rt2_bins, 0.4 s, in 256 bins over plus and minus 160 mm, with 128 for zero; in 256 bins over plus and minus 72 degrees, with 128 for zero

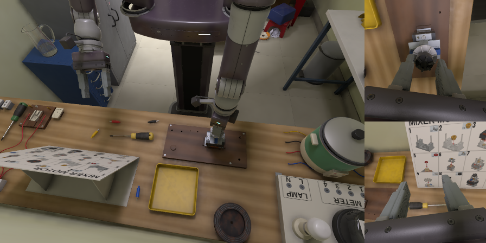R 423 -244 301, 76 14 -64, 18 -98 0, 58. L 418 154 156, 1 0 -100, -96 28 -1, 40. Base. Camera 738 89 738, -49 -10 -87, -14 99 -4

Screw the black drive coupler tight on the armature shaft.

0 128 128 128 128 128 128 97 128 128 128 127 129 211 148 128 128 128
